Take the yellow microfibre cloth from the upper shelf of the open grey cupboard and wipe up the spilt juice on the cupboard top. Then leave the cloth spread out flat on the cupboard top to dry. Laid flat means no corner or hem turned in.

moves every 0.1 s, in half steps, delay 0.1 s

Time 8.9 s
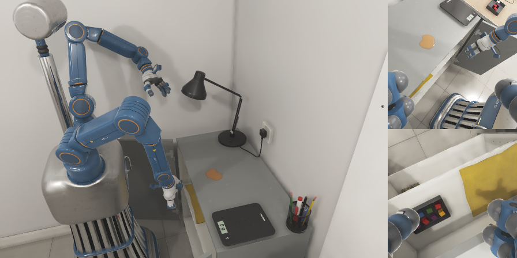C532 R466740479517593533519464591064t500456616i515543618m485543618e448615440 L448649566543562434437469429081t500553616i515449617m485449617e360578583

R494576533519520494500 L509518455484522477500
R502576536519520494500 L510522448485522476500
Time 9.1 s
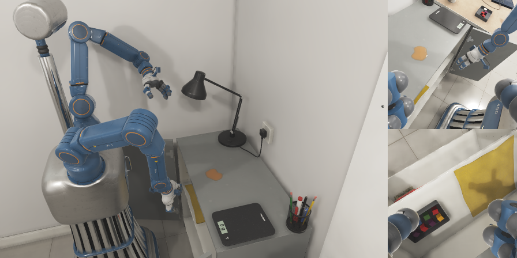C532 R466748483522590538525457587065t500456616i515543617m485543617e452626438 L449651562542553427428470437082t500553616i515449617m485449617e364579585

R508574540519520494500e524606475 L511526443485522474500
R512572543519522494500e516608476 L513530438483520475500
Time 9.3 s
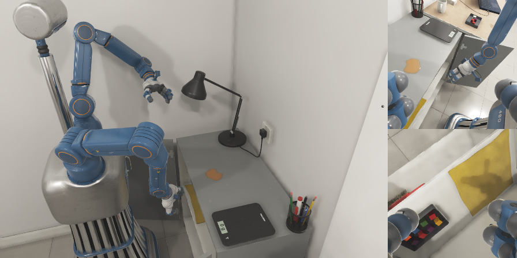C532 R466757488527586543531450581065t500456616i515543617m485543617e455638436 L451654555541545420421474445082t500553616i515449617m485449617e370580586

R514572542519522494500e508614483 L515532437485520476500
R516572543521520493500 L514532435485520476500
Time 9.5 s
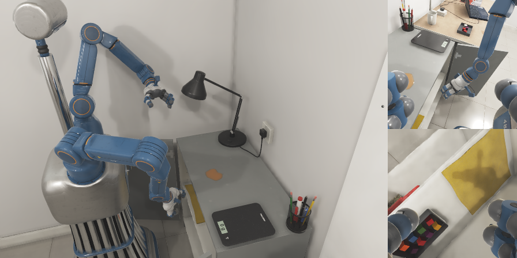C532 R468765492532582546536444574065t500456616i515543617m485543617e456650434 L452658548538536415415479453082t500553616i515449617m485449617e378583587

R515570541519518494500 L514532435483520475500
R512568538517518495500 L514532435483522475500
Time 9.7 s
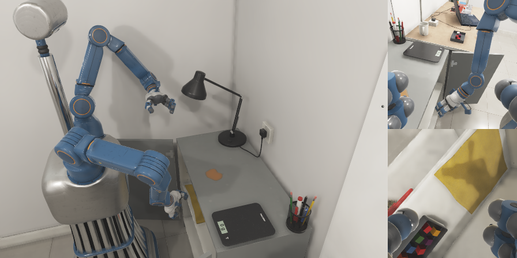C532 R470773497538578550540438567065t500456616i515543617m485543617e456663433 L454661541534527410409484461082t500553616i515449617m485449617e387586589

R511560537517518495500 L515530437485520476500
R511552532516516496500 L513530438485520476500
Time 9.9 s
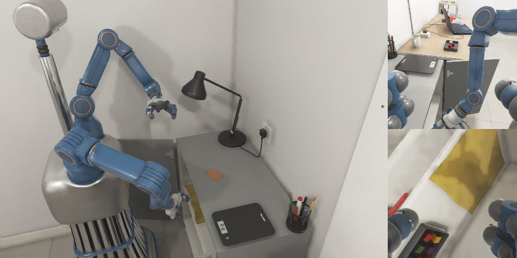C532 R471780501543574552543433560065t500456616i515543617m485543617e454674433 L456665534529518406405491469082t500553616i515449617m485449617e396591590

R508540523512512497500 L510526446487516479500
R504528516508508499500 L508518462490512487500
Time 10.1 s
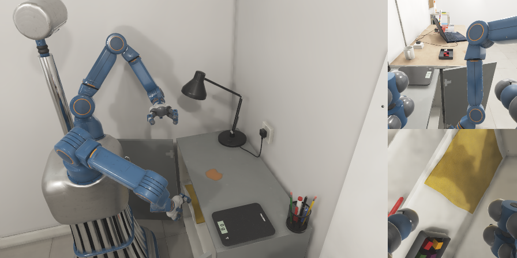C532 R472785504546571554545429554065t500456616i515543617m485543617e451682433 L457668528524511404403497476082t500553616i515449617m485449617e404597590

R502516510504504498500 L504510479494508492500
hold
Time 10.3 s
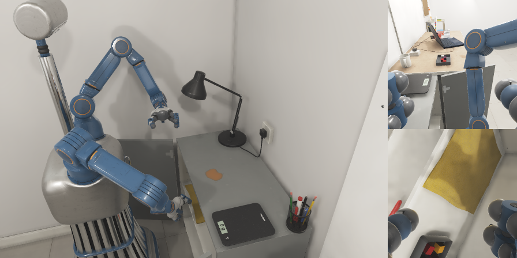C532 R473787505547570554546428552065t500456616i515543617m485543617e450685433 L458669525521508403402500479082t500553616i515449617m485449617e407600590

R500500500
hold
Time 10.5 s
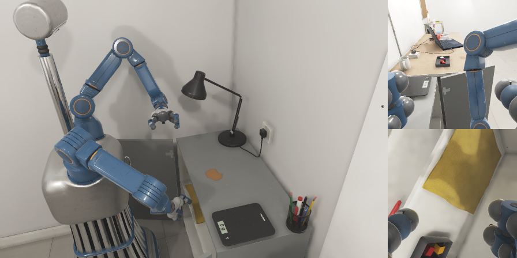C532 R473787505548570554546428552065t500456616i515543617m485543617e450685434 L458669525521508402402500479082t500553616i515449617m485449617e407600590

hold
R500504500 L498504501
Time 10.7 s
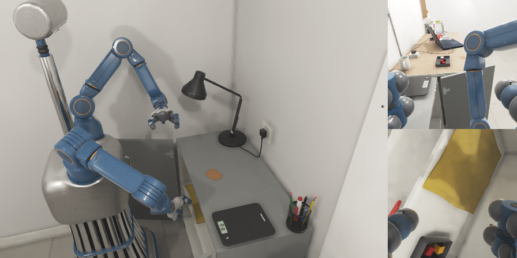C532 R473787505548570554546428552065t500456616i515543617m485543617e450685433 L458669525521508403402500479082t500553616i515449617m485449617e407600590

R498514501e501514502 L498514501e499514498
R498528501e503528501 L500528500e499528498
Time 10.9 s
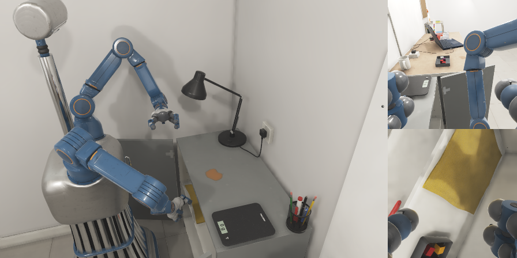C532 R473789505547570554546428552065t500456616i515543617m485543617e450686434 L458671525521508403402500479082t500553616i515449617m485449617e407601590

R500540500e500540500 L499540498e502540499
R502548499e496548502 L499550498e507546501
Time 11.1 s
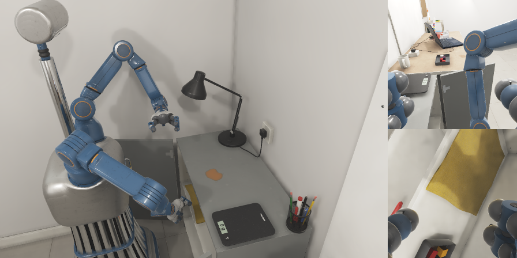C532 R473793505547570554546428552065t500456616i515543617m485543617e450691434 L458676525521508403402500479082t500553616i515449617m485449617e408605590

R500546500e498546501 L500546500e504544500
R499542498e500542500 L501542502e500540500
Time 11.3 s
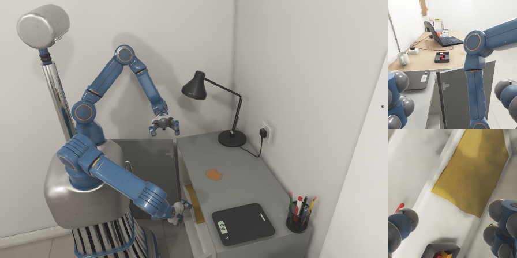C532 R473799505547570554546428552065t500456616i515543617m485543617e450696434 L458681525521508403402500479082t500553616i515449617m485449617e408611590

R497538499e500540500 L498538501e498540501
R500538500e500538500 L497538499e498538501
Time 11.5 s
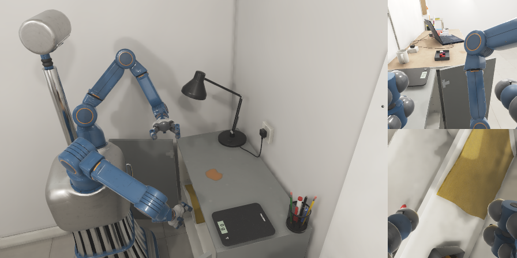C532 R472803505547570554546428552065t500456616i515543617m485543617e450701434 L458686525521508403402500479082t500553616i515449617m485449617e408615590

R500538500e500538500 L500536500e497538499
R500540500e500542500 L500540500e500540500
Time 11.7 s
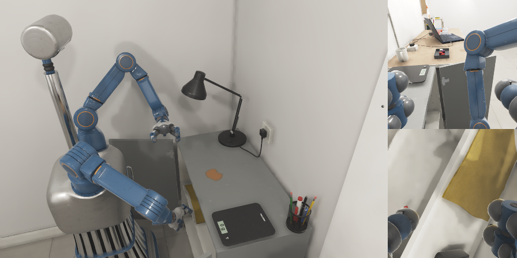C532 R473808505547570554546428552065t500456616i515543617m485543617e450705434 L458690525521508403402500479082t500553616i515449617m485449617e408619590

R500540500e500540500 L500540500e500540500
R500538500e500538500 L500538500e500538500
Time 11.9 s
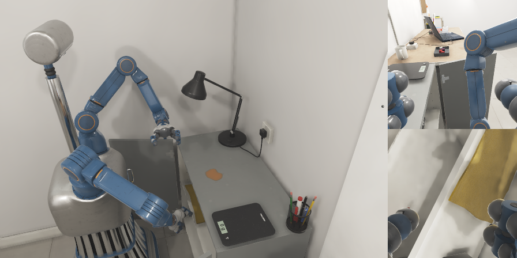C532 R473812505547570554546428552065t500456616i515543617m485543617e450710434 L458695525521508403402500479082t500553616i515449617m485449617e408624590

R498536501e500536500 L500536500e497536499
R498528501e504530498 L497530499e493532499
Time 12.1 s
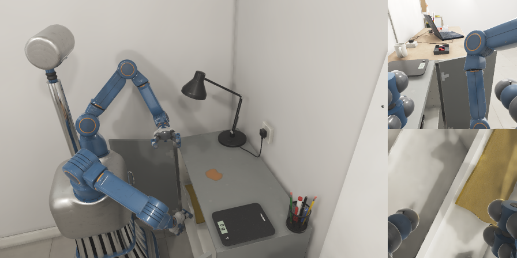C532 R473817505547570554546428552065t500456616i515543617m485543617e450714434 L458699525521508403402500479082t500553616i515449617m485449617e408628590

R500516500e504518498 L497516499e490520498
Re502506499
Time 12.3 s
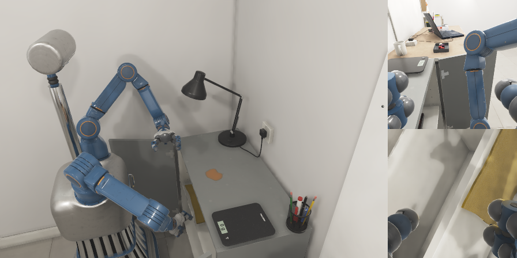C532 R473819505547570554546428552065t500456616i515543617m485543617e451716434 L458701525521508403402500479082t500553616i515449617m485449617e407631590

hold
L500500500
